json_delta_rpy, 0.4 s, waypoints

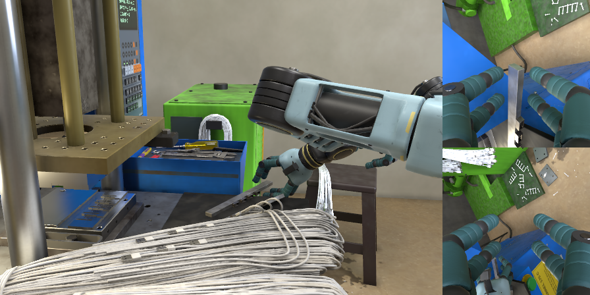R 477 -148 72, 66 12 -74, -73 -13 -67, 38, tips 19 -27 132, 19 27 131, -19 27 131, -19 -27 131. L 593 91 8, 74 24 -63, -60 -19 -78, 28, tips 19 22 131, 19 -22 131, -19 -22 131, -19 22 131. Camera -119 763 376, 77 -58 -27, -60 -80 0

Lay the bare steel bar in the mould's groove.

{"right": {"position": {"x": -0.1, "y": -0.3, "z": 0.0}, "rotation": {"roll": 0.0, "pitch": 0.1, "yaw": 0.1}, "thumb": {"thumb_x": 0.0, "thumb_y": -0.2, "thumb_z": 0.0}, "index": {"index_x": 0.0, "index_y": 0.2, "index_z": 0.2}, "middle": {"middle_x": 0.0, "middle_y": 0.2, "middle_z": 0.2}, "ring": {"ring_x": 0.0, "ring_y": -0.3, "ring_z": 0.2}}, "left": {"position": {"x": 0.3, "y": 0.7, "z": -0.8}, "grip": 0.17, "thumb": {"thumb_x": 0.0, "thumb_y": -5.0, "thumb_z": 0.0}, "index": {"index_x": 0.0, "index_y": 4.0, "index_z": 0.0}, "middle": {"middle_x": 0.0, "middle_y": 5.0, "middle_z": 0.0}, "ring": {"ring_x": 0.0, "ring_y": -5.0, "ring_z": 0.0}}}
